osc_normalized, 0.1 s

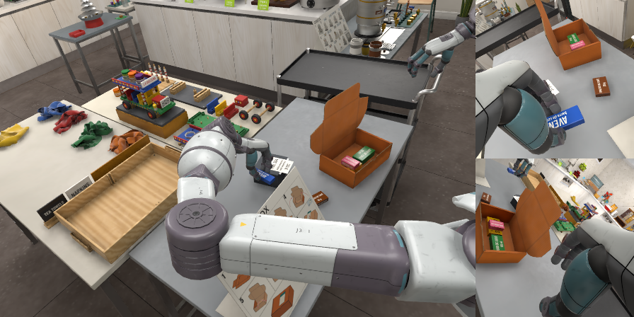R 906 -279 307, 17 16 -97, 16 97 19, 62, tips 21 17 153, 30 99 154, 6 99 154. L 682 450 174, -15 -10 -98, -63 78 2, 25, tips 22 -35 153, 29 -80 155, 6 -82 154. Base. Camera -158 608 959, 77 -7 -64, -19 -98 -11

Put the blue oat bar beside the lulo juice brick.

[0.000, 0.000, 0.000, 0.000, 0.000, 0.000, -0.04, 0.000, 0.000, 0.000, 0.000, 0.000, 0.000, 0.000, 0.000, 0.000, 0.034, -0.166, 0.022, 0.004, -0.002, 0.067, 0.82, 0.000, 0.000, 0.000, 0.000, 0.000, 0.000, 0.000, 0.000, 0.000, 0.000, 0.000, 0.000]
